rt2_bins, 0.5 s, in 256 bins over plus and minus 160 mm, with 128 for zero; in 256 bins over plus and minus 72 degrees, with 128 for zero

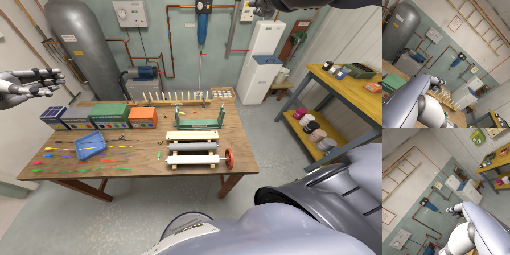R 474 -275 653, 97 22 -13, 21 -97 -11, 96, tips 15 -12 123, 21 106 124, 4 106 125, -13 107 122, -28 104 102. L 541 206 483, 6 -98 -20, -100 -7 3, 96, tips 15 12 123, 21 -106 124, 4 -106 125, -13 -107 122, -28 -104 102. Base. Camera 122 -27 666, 60 -23 -77, -36 -93 0

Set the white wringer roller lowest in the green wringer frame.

0 128 128 128 128 128 128 0 128 128 128 128 128 128 128 128 128 128 128 128 128 128 128 128 127 128 128 128 128 0 128 128 128 128 128 128 128 128 128 128 128 128 128 128 128 82 130 119
